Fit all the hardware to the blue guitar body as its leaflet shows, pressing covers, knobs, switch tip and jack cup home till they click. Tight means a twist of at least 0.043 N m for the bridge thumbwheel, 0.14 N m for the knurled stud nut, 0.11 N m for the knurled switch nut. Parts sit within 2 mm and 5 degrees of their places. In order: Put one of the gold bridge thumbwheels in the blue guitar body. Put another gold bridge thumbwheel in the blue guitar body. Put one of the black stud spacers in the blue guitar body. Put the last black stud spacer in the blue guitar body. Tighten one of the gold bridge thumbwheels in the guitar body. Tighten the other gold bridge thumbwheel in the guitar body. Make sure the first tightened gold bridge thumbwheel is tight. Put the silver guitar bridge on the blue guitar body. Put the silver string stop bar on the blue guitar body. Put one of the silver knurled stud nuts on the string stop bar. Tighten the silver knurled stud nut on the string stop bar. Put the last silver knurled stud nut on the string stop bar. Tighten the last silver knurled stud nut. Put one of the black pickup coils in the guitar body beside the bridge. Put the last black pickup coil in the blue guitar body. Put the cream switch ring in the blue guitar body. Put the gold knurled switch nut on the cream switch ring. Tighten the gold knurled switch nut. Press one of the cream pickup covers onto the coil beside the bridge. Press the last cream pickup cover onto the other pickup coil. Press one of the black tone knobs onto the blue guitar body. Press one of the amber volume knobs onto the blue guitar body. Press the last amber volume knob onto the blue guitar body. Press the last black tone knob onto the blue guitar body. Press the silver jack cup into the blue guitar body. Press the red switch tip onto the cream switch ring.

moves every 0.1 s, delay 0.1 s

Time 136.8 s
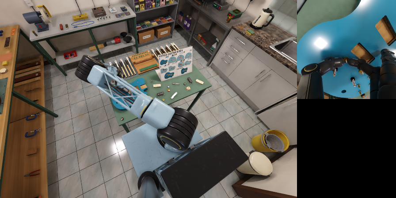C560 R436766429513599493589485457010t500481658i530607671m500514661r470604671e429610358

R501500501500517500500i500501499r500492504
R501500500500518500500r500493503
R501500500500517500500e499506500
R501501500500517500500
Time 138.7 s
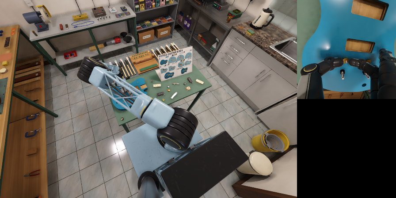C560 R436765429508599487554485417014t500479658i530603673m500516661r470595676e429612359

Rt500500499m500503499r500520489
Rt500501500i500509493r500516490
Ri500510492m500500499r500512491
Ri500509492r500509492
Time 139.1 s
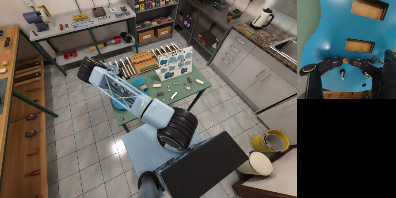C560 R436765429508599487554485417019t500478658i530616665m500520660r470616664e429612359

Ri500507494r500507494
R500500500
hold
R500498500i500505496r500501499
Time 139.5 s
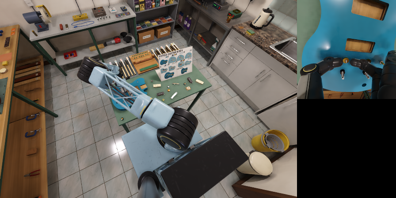C560 R436765429508599487554485417018t500478658i530621660m500520660r470624657e429612359

R501492499
R506486500t500502500i500503497m500498500
R519480504500502500500t500502499i500500499m500497499r500499501
R536479508501505500500t500501500i500500499m500499500r500501500
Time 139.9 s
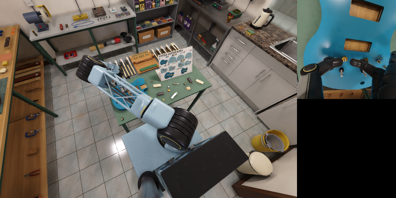C560 R439761429508599488553485417016t500479658i530624657m500518660r470624657e430607359

R555483512501508501500i500501500m500499500e517481519
R566489514500509501500t500502499i500499502m500497499r500498502e523486526
R571495515500509500500t500501500i500501500m500499500r500499501
R571498516501510500500m500501500
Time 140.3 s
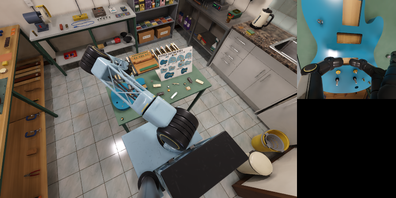C560 R463756435505599488543487411013t500480657i530624657m500516659r470624658e439601369

R572499515501510500500m500501501r500501499
R572499515501510500500e535498533
R572500516501509500500e536501532
R572500515501509500500e537504531
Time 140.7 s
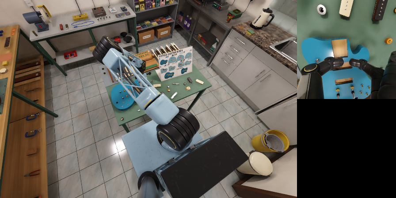C560 R492756441503599489530488405014t500480658i530625657m500517660r470624657e453599382

R572500515501510500500
R572500515501510500500
R572500516501510500500
R572500515501509500500e546508527
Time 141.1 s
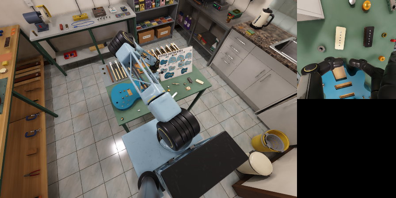C560 R522756447501599490517490402014t500480658i530625657m500517660r470625657e471601395

R572501514502509500500e546511525
R571503515502510500500e547513523
R571506516502510500500e548516521
R571510515501510500500
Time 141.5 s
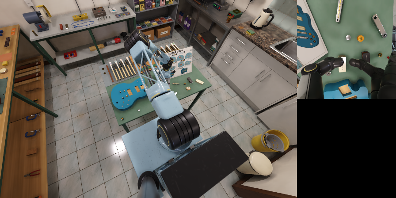C560 R551757454500600491503491400014t500480658i530625657m500517660r470625657e490606405

R569514514501509500500
R564519513502508499500
R551525511502507499500
R535528508501505500500
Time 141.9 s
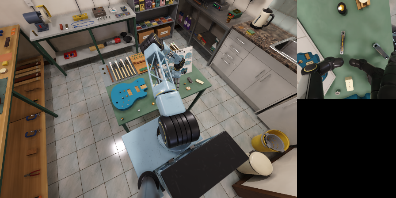C560 R576764459499600492492492401014t500480658i530625657m500517660r470625657e511617411

R517524504501502500500
R505517501
R499508500e497507501
hold
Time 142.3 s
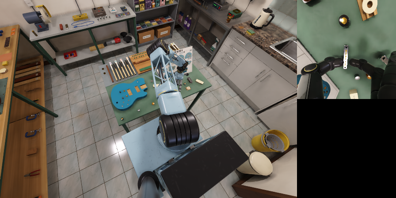C560 R581772460499600493490493401014t500480658i530625657m500517660r470625657e516624412

hold
hold
hold
hold
R500501500
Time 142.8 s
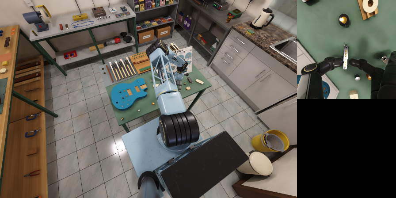C560 R581772460499600493490493401014t500480658i530625657m500517660r470625657e516624411

R500503500
R500505500
R500505500
R500505500
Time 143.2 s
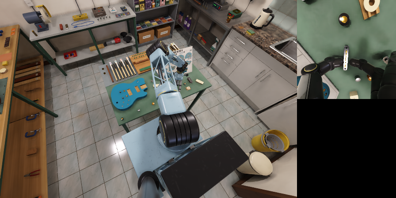C560 R581774460499600493490493401014t500480658i530625657m500517660r470625657e516626411

R500505500
R500504500
R500503500
hold
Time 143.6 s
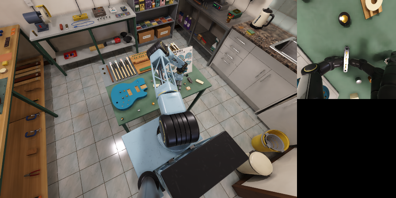C560 R581775460499600493490493401014t500480658i530625657m500517660r470625657e517627411

hold
Rt500501500m500499500
Rt500504500m500496500
Rt500505500m500495500
Rt500505500m500495500
Rt500504500m500495500
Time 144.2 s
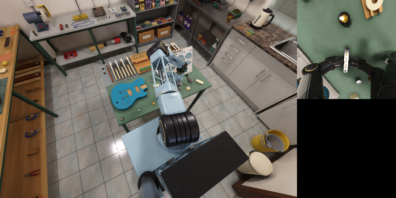C560 R581775460499600493490493401007t500483658i530625657m500514660r470625657e517627411

Rt500499499m500499499
Rt500501498i500497502m500496497r500496503
Ri500495505r500493506
Rt500502499i500494505m500496499r500493506
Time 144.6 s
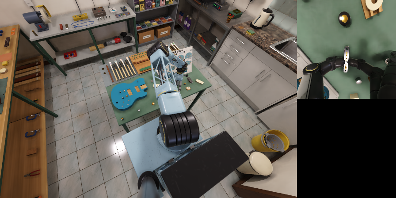C560 R581775460499600493490493401006t500483658i530622659m500513660r470621660e517627411

Ri500492506r500492506
Ri500493506r500493505
Ri500493505r500494504
R500496500r500495503
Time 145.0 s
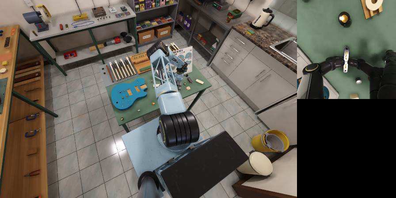C560 R581775460499600493490493401006t500483658i530615665m500512660r470613666e517627411

R499489499i500499500
R495476498500498500500i500498501m500497498
R488464496500495500500
R471461493500487500500e468460493
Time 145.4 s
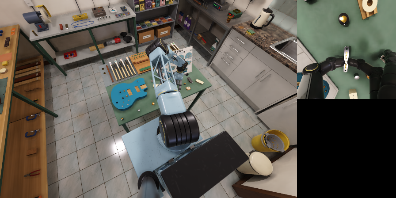C560 R579767459499600493493493400005t500483658i530611667m500512660r470609668e513619411

R451465487500479500500e456459489
R436473483500473500500e448460484
R430479481500471500500i500498501r500499501
R429485480500470500500
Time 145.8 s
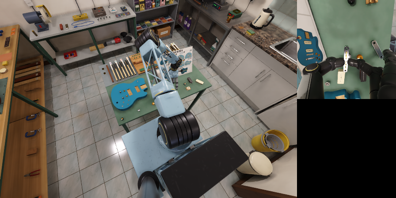C560 R556755453501600495527495404005t500483658i530610668m500512660r470609668e495602405

R429488481500469500500
R429491480500469500500e457474476
R429493480499470500500
R429496480499470500500
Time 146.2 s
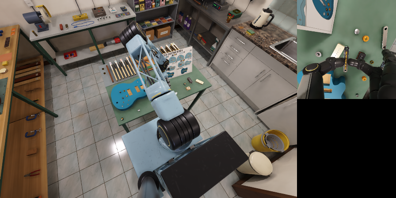C560 R527751445503600496565495424005t500483658i530608669m500512660r470609669e477590396

R429497481500469500500
R429499480500469501500
R429500480500470501500e467488474
R429500480499470501500
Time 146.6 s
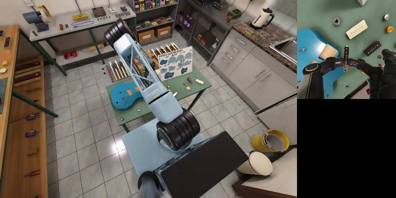C560 R498751437504600498591496459005t500483658i530608669m500512660r470608669e464584385

R428500480500470501500
R429500480500470501500
R430500480500470501500
R430502481500469501500
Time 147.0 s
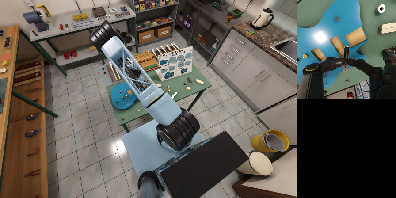C560 R469751429504600500600496502005t500483658i530608669m500512660r470608669e451581374

R430505481500470501500
R438511483500473501500e474511478
R449515486500478501500
R467517491500486501500
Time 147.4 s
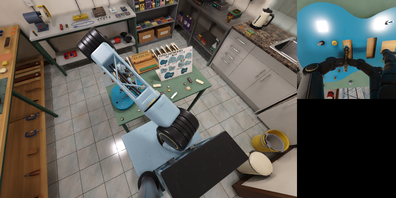C560 R444755422503600501592497540005t500483658i530608669m500512660r470608669e441585365

R485516496500494501500
R497511499
R500505500500500501500
R500500501
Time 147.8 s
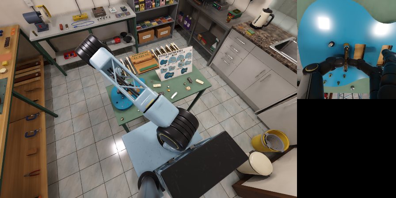C560 R440760421502600501589498545005t500483658i530608669m500512660r470608669e440589365

hold
R501499500500500500500
hold
R500500500
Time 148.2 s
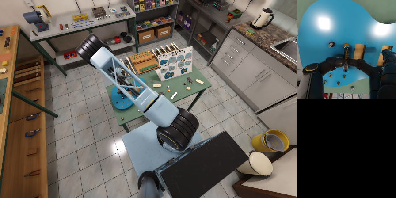C560 R440760421502600501589498545005t500483658i530608669m500512660r470608669e440588366

R500500500499500499500
R501501500
R500502500499500499500
R501502500
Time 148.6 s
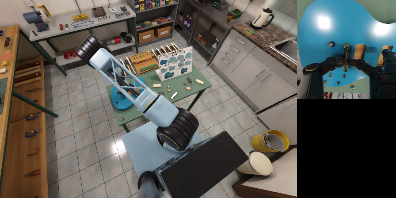C560 R440760421503600500589497545005t500483658i530608669m500512660r470608669e439590365

R501502500
hold
R500501500
R500501500
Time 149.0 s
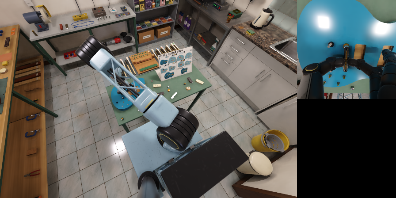C560 R440761421503600500589497545005t500483658i530608669m500512660r470608669e439590365

R500502500
R500502500
R500503500
R500504500
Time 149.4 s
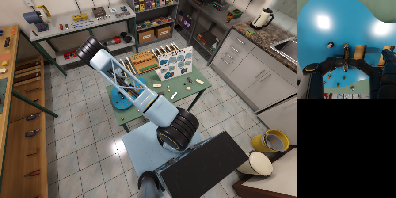C560 R440762421503600500589497545005t500483658i530608669m500512660r470608669e439591365

R501504500
hold
R500500500
hold
hold
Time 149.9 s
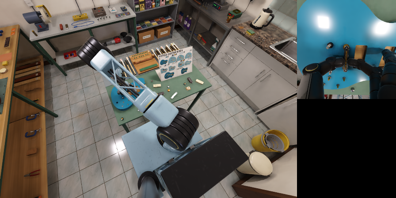C560 R440763421503600500589497545007t500483658i530608669m500513660r470608669e439592366

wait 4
Rt500502499m500498499
Rt500501500m500499500
Rt500499500m500501500
hold
Rt500498500m500502500
Rt500498500i500507496m500503500r500507496
Rt500499500i500511492m500503500r500511492
Ri500512491r500512491
Ri500509493r500505495
Ri500506495r500505496
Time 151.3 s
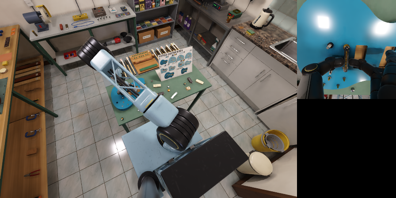C560 R440763421503600500589497545011t500482658i530619661m500516660r470617664e439592366

Ri500503497r500505496
hold
Ri500502499r500505496
R501497500r500503497
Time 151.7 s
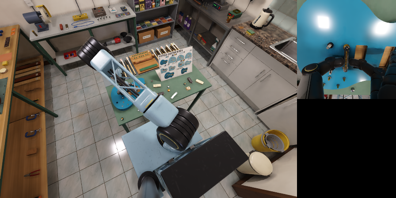C560 R440763421503600500589497545011t500481658i530624658m500516660r470622660e439592366

R501492500
R506485500500502500500t500498500m500503500r500502498
R521481500500506500500t500496500m500505500
R539481500500510499500m500504500
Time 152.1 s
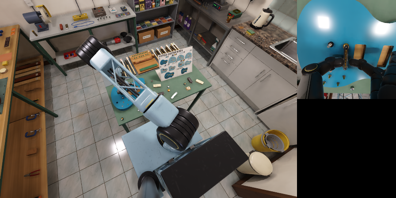C560 R442759421503600500590497543013t500481658i530625657m500517660r470624657e441587366

R557485500500514499500
R567491500500517500500
R572496499500518500500
R573498500500519499500
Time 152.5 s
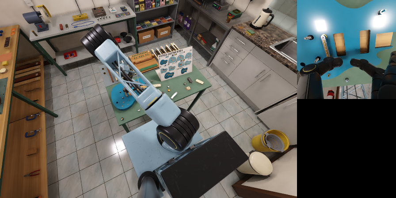C560 R465754421504600500597496524019t500478658i530625657m500520660r470625657e455578376

R573500499500519499500
R572500500500519499500e545494529
R573500499500518499500e547496528
R573500499500518499500
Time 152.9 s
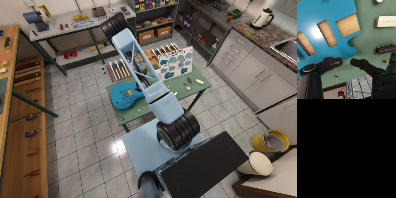C560 R494753421504600499600496497019t500477658i530625657m500520660r470625657e474575388

R573500499500519499500
R573501500500519499500
R573502500500518499500
R572505499500518499500
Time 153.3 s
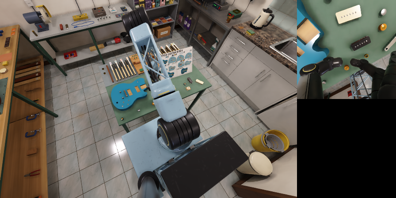C560 R524754421505600498596495471019t500477658i530625657m500520660r470625657e496575398

R572508499500519499500
R571512499500519499500e544519516
R570516500500518499500
R563521500500516499500
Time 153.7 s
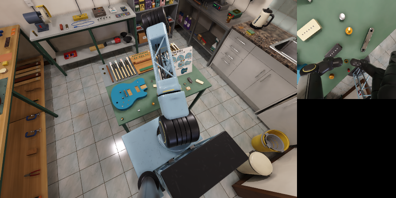C560 R553758420505600496584494447019t500477658i530625657m500520660r470625657e515582405

R549527500500512499500
R532529499500508499500
R514524500
R503515500
